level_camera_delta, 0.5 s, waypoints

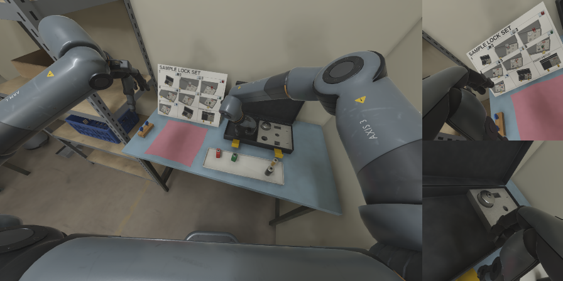R 169 554 481, -1 100 1, 97 1 25, 42, tips 17 17 124, 26 76 125, 6 76 125, -13 40 67. L -255 299 426, 0 100 0, -4 0 -100, 96, tips 17 13 122, 29 -106 123, 6 -107 125, -18 -107 121. Base. Camera 644, 0 79 61, 100 0 0

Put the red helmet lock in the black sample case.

R354510415499536499499t500500500i500500501m500500500r500500500 L500500500 B500500500
